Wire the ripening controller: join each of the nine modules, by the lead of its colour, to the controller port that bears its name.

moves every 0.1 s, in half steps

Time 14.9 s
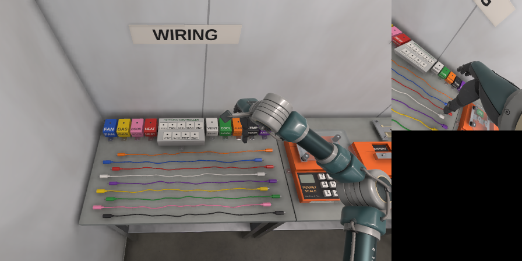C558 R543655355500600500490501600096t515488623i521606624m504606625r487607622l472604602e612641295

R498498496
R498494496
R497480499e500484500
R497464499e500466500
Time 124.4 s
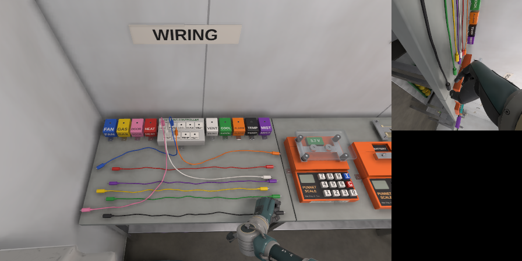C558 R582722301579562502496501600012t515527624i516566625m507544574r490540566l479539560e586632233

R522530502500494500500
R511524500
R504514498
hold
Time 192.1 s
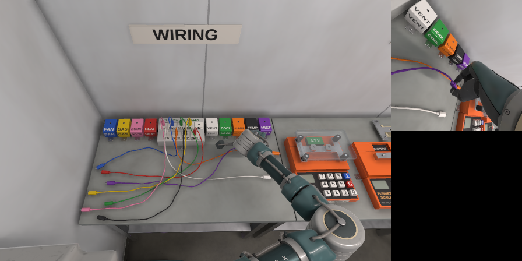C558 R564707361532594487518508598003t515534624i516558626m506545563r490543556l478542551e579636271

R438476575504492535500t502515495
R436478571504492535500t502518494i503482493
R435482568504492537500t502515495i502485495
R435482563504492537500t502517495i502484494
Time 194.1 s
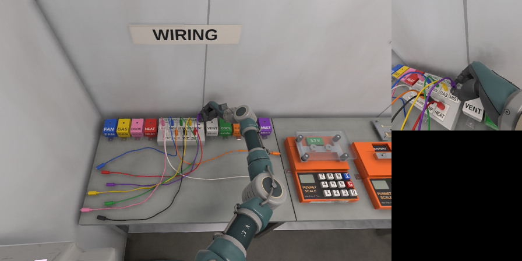C558 R512706399429570491486498599003t515534624i516558626m506545562r490543556l478542551e552660299

hold
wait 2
R498496496
hold
R498496496
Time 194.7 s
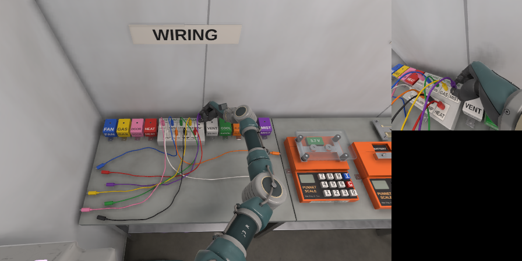C558 R513706399429570491486499599003t515534624i516558626m506545562r490543556l478542551e552660299

hold
hold
R497506497
R497514497499500498500
R496518495
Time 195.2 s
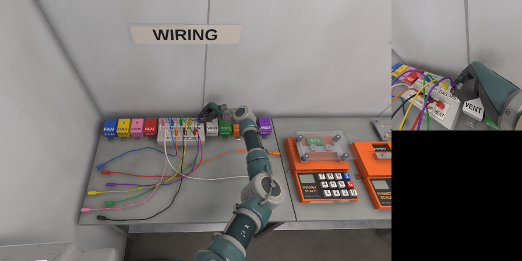C558 R512708399429570490486499599003t515534624i516558626m506545562r490543556l478542551e552661299

R498516496
R498514496
R498510496
R498508496
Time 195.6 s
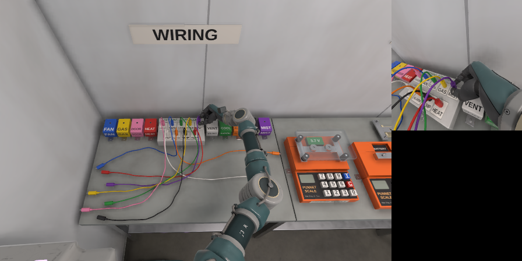C558 R513711398429570490486499599003t515534624i516558626m506545562r490543556l478542551e551662299

R498508496
hold
hold
R497500497
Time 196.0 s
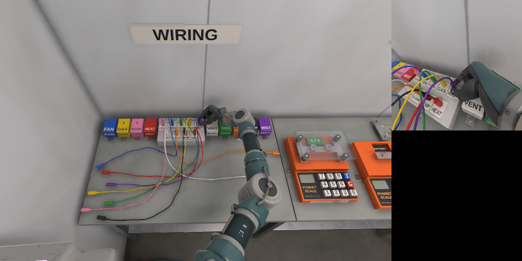C558 R513712398429570490486499599003t516534624i516558626m506545562r490543556l478542551e550663299

hold
Rt502518493i503482493
R496504495t503521492i504479492
R496508495t503524490i505477490
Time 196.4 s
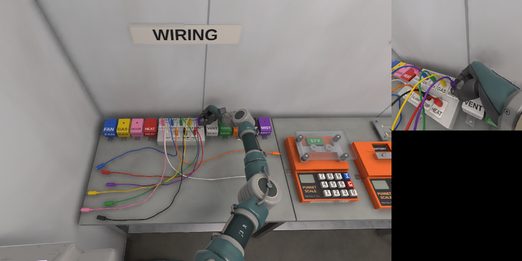C558 R512712398429570490486499599002t516535624i517558626m506545562r490543556l478542551e550663299

Rt503526489i505474488
Rt503528487i506471486
R498506494497500499500t503529487i506470485
hold
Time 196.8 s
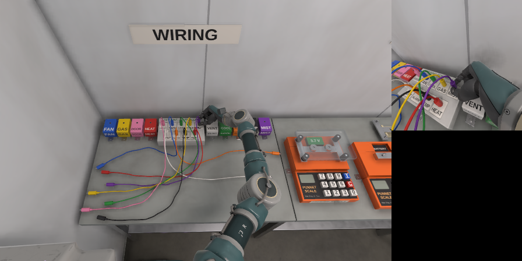C558 R512712398429570490486500599001t516535624i516558626m506545562r490543556l478542551e550663299

hold
R500508494
R500512494
R499516492
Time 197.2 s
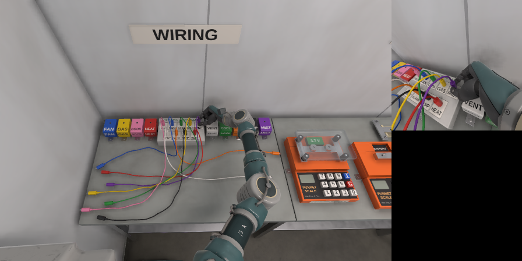C558 R512713398429570490486499599001t517535624i516558626m506545562r490543556l478542551e549663299

R499520492
R499522492
R498524490
hold
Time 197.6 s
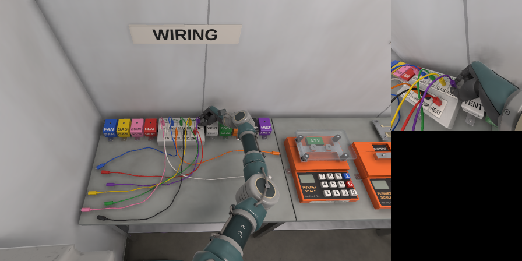C558 R513714398429570491486499599001t518536624i516559626m506545562r490543556l478542551e549664299

hold
Rt501527488i506468484
hold
hold
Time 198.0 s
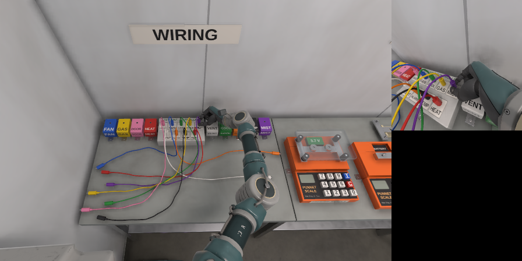C558 R513714398429570491486499599001t518536624i516559626m506545562r490543556l478542551e549664299

R498524490
R500526489
R497526488
R497524488
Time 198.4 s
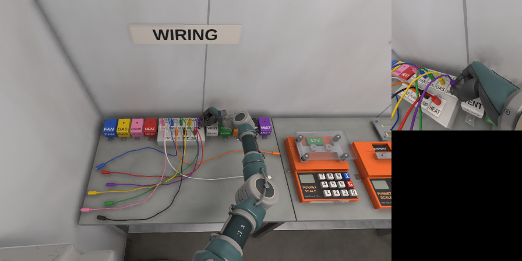C558 R513715398429570491486499599001t519536624i516559626m506545562r490543556l478542551e549665299

R497524488
hold
hold
R496514491
R496506491
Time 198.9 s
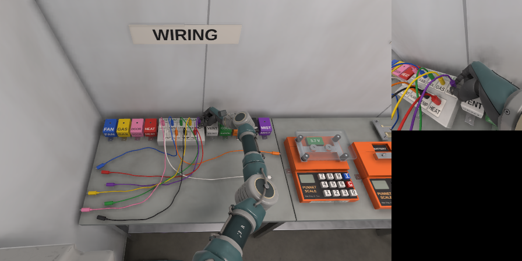C558 R513715398429570491486499599001t519536624i516559626m506545562r490543556l478542551e548665299

R496500495
R495494498
R495492498
hold
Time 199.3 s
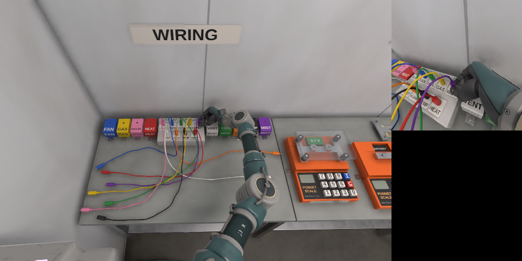C558 R513714398430570490486500599001t518535624i516558626m506545562r490543556l478542551e549664299

Rt500521492i504475490
Rt501523491i505474489
Rt501519493i504479491
Rt500507498i500492497
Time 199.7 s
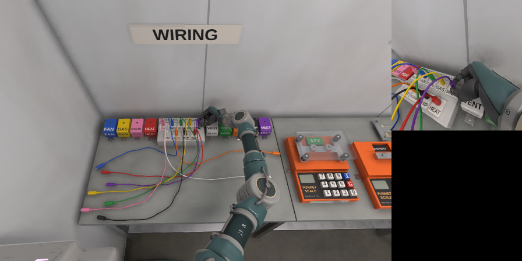C558 R513714398430570490486500599002t517535624i524558627m506545562r490543556l478542551e549664299

Rt500500499i496500500
Rt501499500i492502500
Rt502499500i497502500
Rt501499500i499502499
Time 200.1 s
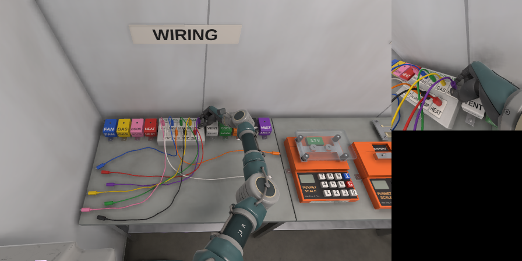C558 R512714398430570490486500599006t517532624i516561627m506545562r490543556l478542551e549664300

Rt500495500i499506499m500500502r500499501l500499501
Rt499493500i499506499r500499502
Rt499495500m500499507r500498506l501498505
Rt499499500i500501500m500497506r500499504l501499503
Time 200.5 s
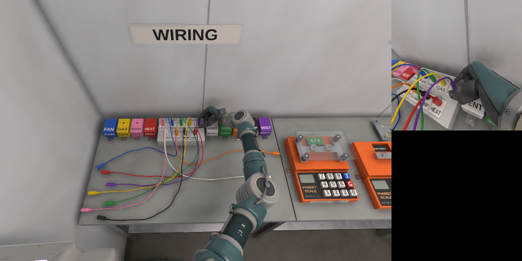C558 R512714399430570490486500599014t516526624i515567626m507544567r490541560l478540554e549664300

Rt499501500m500499507r500499507l501499506
Rt499501500m500500505r500499505
Rr500499503
Rm500500502r500500502l500500502
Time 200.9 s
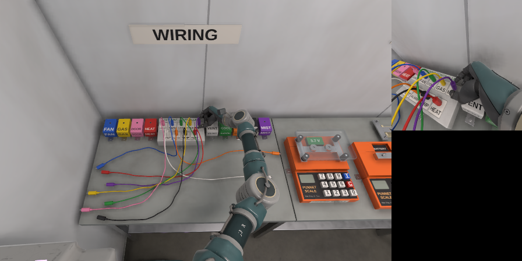C558 R512714398430570490486500599013t515527624i515567626m507543573r490540565l479539559e549664300

R501496497
R513482499
R527464502e505478507
R540438503e512464508
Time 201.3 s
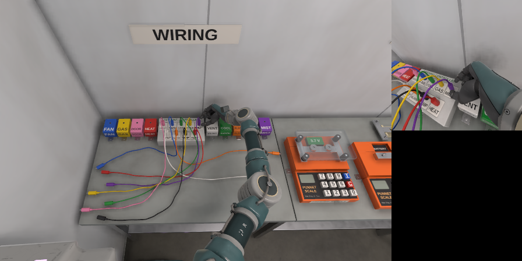C558 R516709399430570490486500599013t515527624i515567626m507543574r490540566l478539560e550662300

R544418501e519458503
R524406490e533458486
R496408474500504500500e552462468
R463426452501506497500
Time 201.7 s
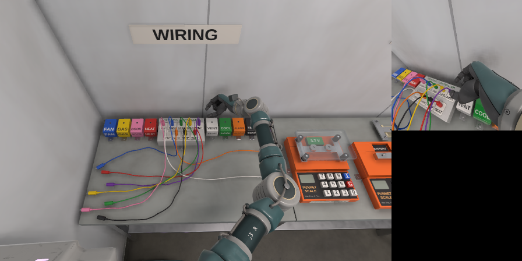C558 R520691396429570491488500599013t515527624i515567626m507543574r490540566l478539560e558653296

R438450433501506497500
R421470424500504500500
R414480423500504500500
R411490426500504500500
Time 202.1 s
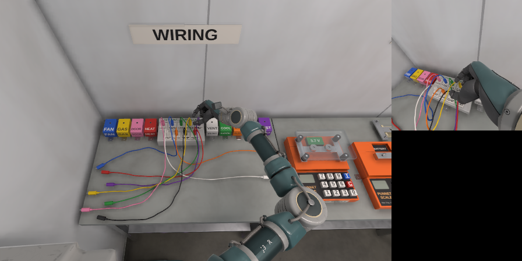C558 R504685381430571494492500600013t515527624i515567626m507543574r490540566l478539560e570648285

R410496429500504500500
R409502431500504500500e513476488
R407504432500504500500e506478498
R406508435497504499500e498496505
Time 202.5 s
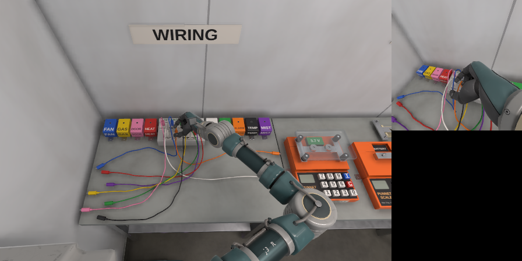C558 R485686367430572497495499600013t515527624i515567626m507543574r490540566l478539560e572643282

R404514435497506499500e490512513
R406520439
R405522442500504500500
R404526446500506500500
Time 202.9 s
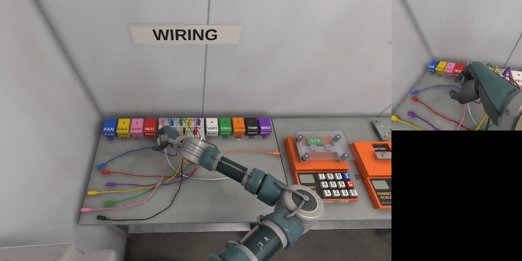C558 R465691355431572498498501600013t515527624i515567626m507543574r490540566l478539560e569648286

R403528449500506500500
R405532453500506500500
R404536455501506497500e440558538
R405542459501506497500
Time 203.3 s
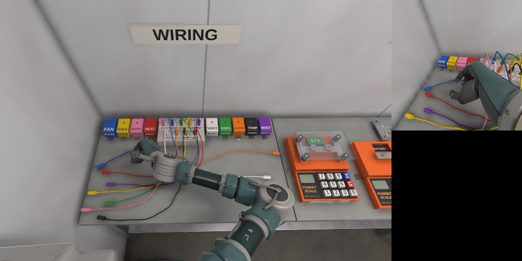C558 R445698346431573501502500600013t515527624i515567626m507543574r490540566l478539560e558661293

R405548463
R410554470500504500500
R417556478500506500500e424560516
R431556485499506498500
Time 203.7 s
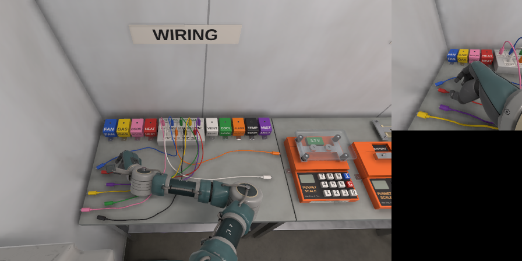C558 R429708341431573503505500600013t515527624i515567626m507543574r490540566l478539560e542675298

R447550492
R464538497500502500500
R478528498
R488516498
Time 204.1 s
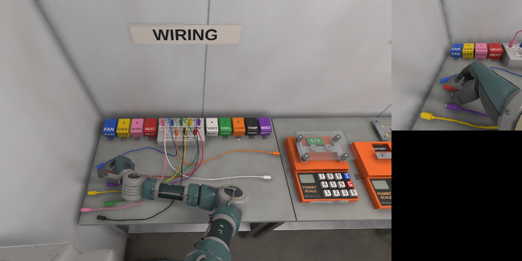C558 R421717341432573504507501600013t515527624i515567626m507543574r490540566l478539560e533682298

R495506498
hold
hold
R484512502502502499500
R469526508502504499500
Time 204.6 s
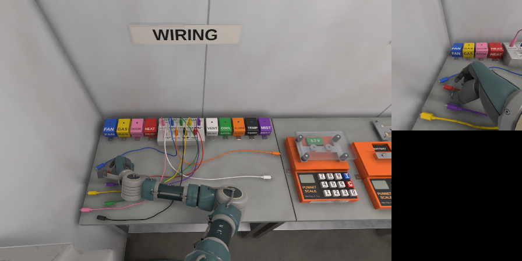C558 R420718341432573505507500600013t515527624i515567626m507543574r490540566l478539560e531683298

R463536509500506500500e460520501
R467538505
R478534500
R489526500
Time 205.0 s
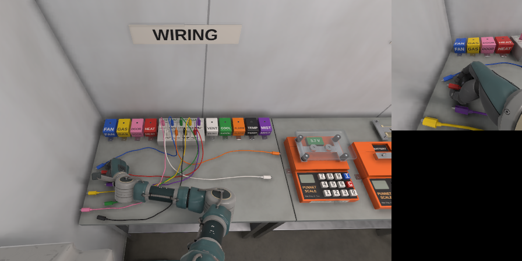C558 R413726343432573506510500600013t515527624i515567626m507543574r490540566l478539560e524687297

R494514500
Rt499500500
hold
hold
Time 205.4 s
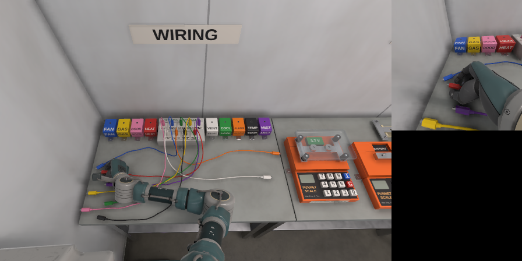C558 R413726343432573507510500600012t516527624i515566625m507543574r490540566l478539560e523688297

R498504496t499505500i500495500
R498500496
Rt499505500i500494500
Rt499505500i501494500
